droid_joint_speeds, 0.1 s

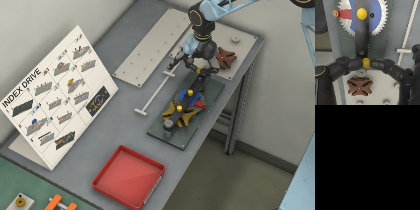R joints 14 27 -3 112 3 40 -20, 637 -172 92, 1 0 -100, 100 2 1, 12, tips 0 -21 157, 30 100 174, 0 14 160, -30 100 174. Torso joints 497. Base. Camera 154 940 1371, 32 -54 -78, -86 -51 0

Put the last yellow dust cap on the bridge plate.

[-0.02, 0.00, 0.01, 0.11, 0.00, -0.12, 0.02, 1.00, 0.000, 0.000, 0.000, 0.000, 0.000, 0.000, 0.000, 0.000, 0.000, 0.000, 0.000, 0.000, 0.001, 0.000, 0.000, 0.00]
